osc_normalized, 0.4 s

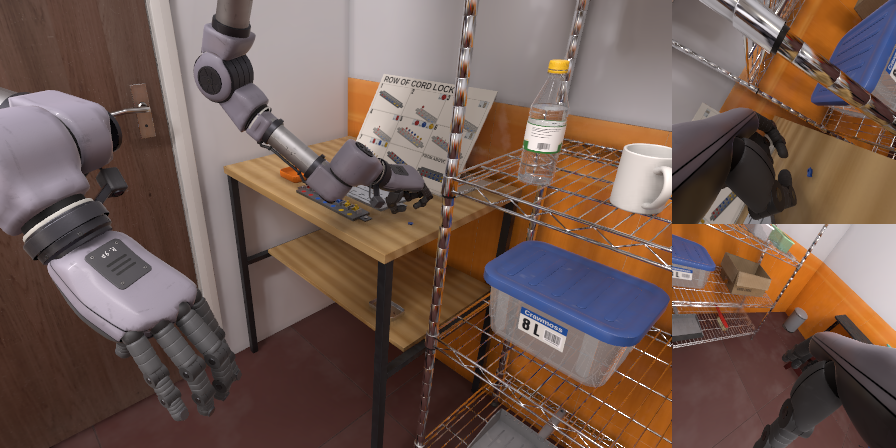R 167 -271 969, 0 0 -100, 100 0 0, 96, tips 15 -12 123, 26 105 124, 5 106 125, -16 106 122, -40 102 103. L 257 419 840, 1 46 -89, -78 -55 -29, 5, tips 15 -31 108, 22 -61 109, 5 -43 74, -11 -40 66, -27 -38 59. Base. Camera 423 -503 1273, -32 83 -45, 94 35 -1

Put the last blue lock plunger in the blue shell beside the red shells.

[0.000, 0.000, 0.000, 0.000, 0.000, 0.000, -1.00, 0.000, 0.000, 0.000, 0.000, 0.000, 0.000, 0.000, 0.000, 0.000, 0.000, 0.000, 0.000, 0.000, 0.000, 0.000, -0.025, -0.004, 0.017, -0.348, -0.357, 0.487, 0.87, 0.000, 0.000, 0.000, 0.000, 0.000, 0.000, 0.000, 0.000, 0.000, 0.000, 0.000, 0.000, 0.000, 0.000, 0.000, 0.000, 0.000, 0.000]
